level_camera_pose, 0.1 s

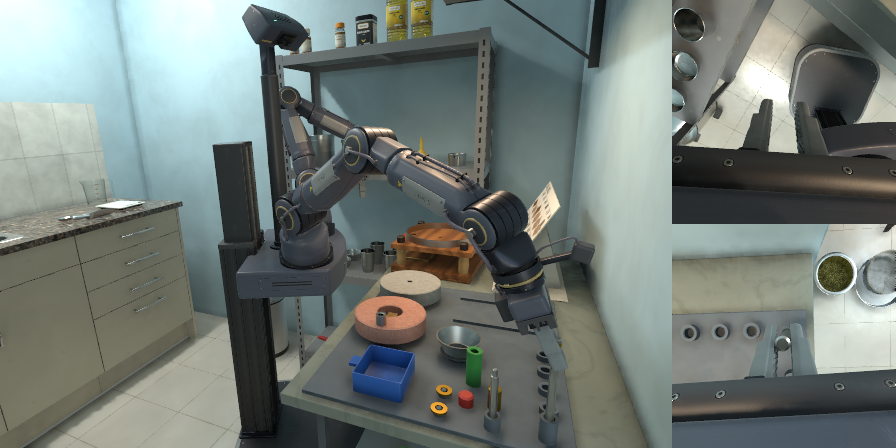R 306 349 508, 39 90 -16, -38 0 -93, 12. L 93 292 1576, 0 100 0, 6 0 -100, 22. Base. Camera 503, -1 25 97, 100 5 0
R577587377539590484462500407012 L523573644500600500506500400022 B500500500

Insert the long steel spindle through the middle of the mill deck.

R577585377540590484462500407000
